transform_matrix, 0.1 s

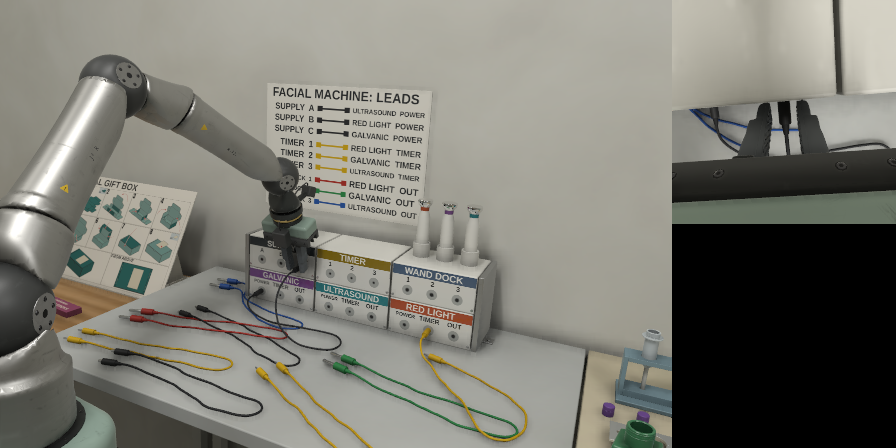R 682 30 111, 34 3 -94, 10 -100 0, 23. Base. Camera -277 -660 509, 82 51 -25, 53 -84 4
matrix: 0.934 0.095 0.344 0.682 0.089 -0.995 0.035 0.030 0.346 -0.002 -0.938 0.111; gripper: 0.023
base: 0.000 0.000 0.000

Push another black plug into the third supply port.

matrix: 0.935 0.096 0.342 0.682 0.089 -0.995 0.035 0.030 0.344 -0.002 -0.939 0.114
